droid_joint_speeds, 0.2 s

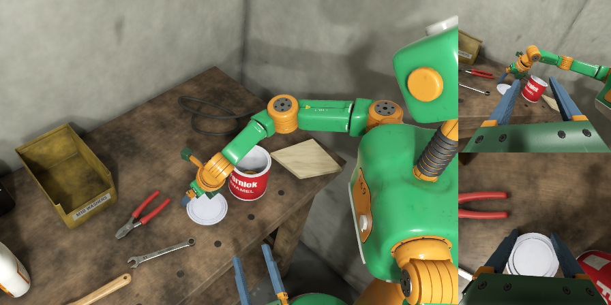R joints 79 19 -96 67 -121 79 97, 495 -165 15, 30 -28 -91, -67 -74 0, 67. L joints -4 47 -10 102 -34 58 -62, 347 82 168, 29 -95 13, -80 -16 58, 60. Torso joints 837. Camera 399 429 905, 1 -64 -76, -100 -5 3

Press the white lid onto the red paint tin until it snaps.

[-0.02, -0.03, -0.03, 0.67, -0.08, 0.25, 0.48, 0.15, -0.62, -0.18, 0.01, 0.28, 0.06, -0.48, 0.04, 0.25, 0.000]
